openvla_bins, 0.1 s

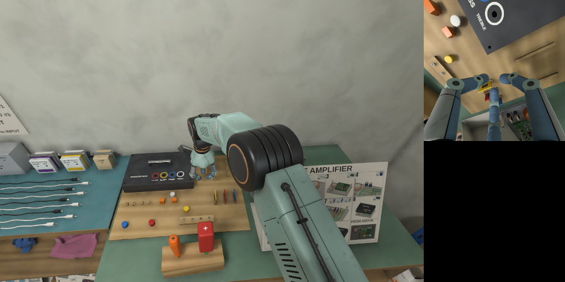R -34 139 840, 1 75 67, 79 -41 45, 23, tips 0 -20 146, 17 10 146, -17 10 146. Base. Camera 762, 0 -75 -66

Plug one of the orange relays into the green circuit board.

109 135 122 127 144 143 46 128 128 128 128 128 128 128 128 128 128 128 128
